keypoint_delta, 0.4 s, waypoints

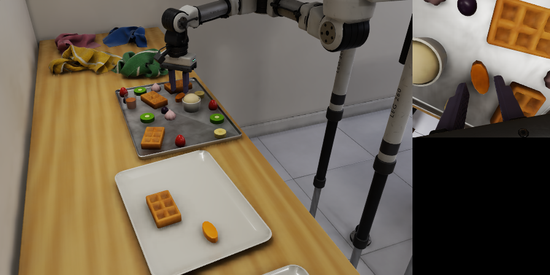R -98 538 1122, 0 100 0, -92 0 40, 35. Base. Camera 583, -1 55 84, 100 2 0

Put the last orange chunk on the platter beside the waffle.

R501526496501501501500501500 B500500500
